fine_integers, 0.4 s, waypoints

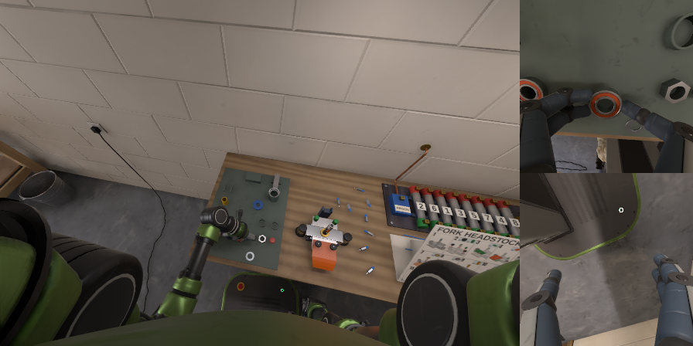R 31 -206 538, 8 -3 -100, 95 -29 9, 126, tips 0 -75 146, 12 74 147, -12 74 147. L 313 111 849, 0 0 -100, -12 -99 0, 34, tips 0 26 128, 12 -25 130, -12 -25 130. Base. Camera 100 6 1726, 53 4 -84, 8 -100 0
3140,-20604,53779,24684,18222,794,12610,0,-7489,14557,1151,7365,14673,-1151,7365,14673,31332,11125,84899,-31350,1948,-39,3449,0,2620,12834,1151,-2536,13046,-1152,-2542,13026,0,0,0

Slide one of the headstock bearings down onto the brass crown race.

3168,-20633,53767,24696,18225,808,12610,0,-7483,14560,1152,7360,14675,-1152,7360,14675,33076,-3315,92703,-31368,1948,-43,1955,0,1884,12554,1152,-1964,12818,-1152,-1963,12853,0,-12,-1
